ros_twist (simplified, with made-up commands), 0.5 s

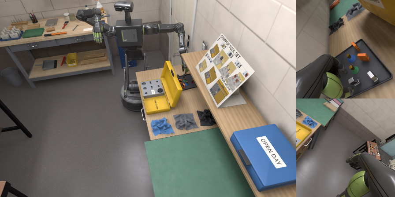R 405 -212 505, 0 0 -100, 100 0 0, 96, tips 15 -12 123, 21 106 124, 4 106 125, -13 107 122, -28 104 102. L 416 565 84, 0 0 -100, -94 -33 0, 20, tips 15 -23 124, 16 -71 125, 6 -44 74, -10 -40 66, -21 -39 60. Base. Camera 2005 266 1397, -68 -4 -73, 0 100 -6

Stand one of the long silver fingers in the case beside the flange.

right_twist: {linear: {x: 0.000, y: 0.000, z: 0.000}, angular: {x: 0.00, y: 0.00, z: 0.00}}
right_gripper: {position: 0.096}
right_thumb: {thumb_x: 0.000, thumb_y: 0.000, thumb_z: 0.000}
right_index: {index_x: 0.000, index_y: 0.000, index_z: 0.000}
right_middle: {middle_x: 0.000, middle_y: 0.000, middle_z: 0.000}
right_ring: {ring_x: 0.000, ring_y: 0.000, ring_z: 0.000}
right_little: {little_x: 0.000, little_y: 0.000, little_z: 0.000}
left_twist: {linear: {x: 0.001, y: 0.001, z: -0.046}, angular: {x: 0.00, y: 0.00, z: 0.00}}
left_gripper: {position: 0.020}
left_thumb: {thumb_x: 0.000, thumb_y: 0.000, thumb_z: 0.000}
left_index: {index_x: 0.000, index_y: 0.000, index_z: 0.000}
left_middle: {middle_x: 0.000, middle_y: 0.000, middle_z: 0.000}
left_ring: {ring_x: 0.000, ring_y: 0.000, ring_z: 0.000}
left_little: {little_x: 0.000, little_y: 0.000, little_z: 0.000}
cmd_vel: {linear: {x: 0.000, y: 0.000}, angular: {z: 0.000}}
